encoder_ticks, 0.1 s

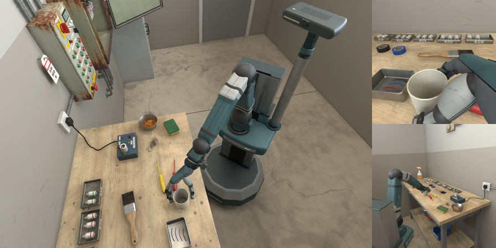R joints 5 8 119 -3 59, 641 -14 955, 53 47 -70, 66 -75 0, 74, tips 15 3 125, 21 92 126, 4 92 125. Torso joints 460. Camera 859 210 1813, -51 -39 -77, -56 83 -5
2105,2136,3404,2015,2724,74,15,3,125,21,92,126,4,92,125,460

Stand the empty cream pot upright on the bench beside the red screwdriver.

2111,2119,3410,2025,2724,96,15,-12,123,21,104,125,4,106,125,460
